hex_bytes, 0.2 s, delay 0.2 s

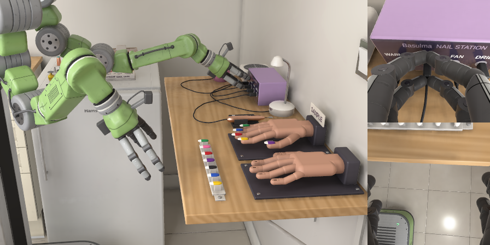R -81 490 934, 51 85 13, 17 5 -98, 126, tips 18 -74 147, 18 74 147, -18 74 147, -18 -74 147. L 221 522 1563, 83 55 8, 10 0 -100, 0, tips 18 2 145, 18 -7 147, -18 -9 147, -18 5 147. Base. Camera 578, 0 40 92, 100 0 0

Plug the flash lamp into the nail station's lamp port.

8008008008008008000008008008008008008008008008008008008008018007F8800800800EFF8009858BC80060E93780061492C8009F5933800800800
